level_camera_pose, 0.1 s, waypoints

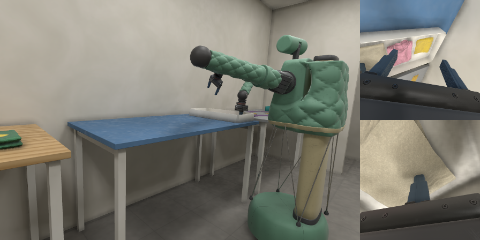R 555 221 1801, 0 100 0, 93 0 37, 0. L 273 -22 1729, -15 78 61, -57 -58 59, 91. Base. Camera 1040, 1 14 99, 100 -4 0
R639555700500600500593500537000 L568495682485578561443442559091 B500500500

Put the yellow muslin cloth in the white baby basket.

R639555700501600500593499537000 L568495682484577561444442559091
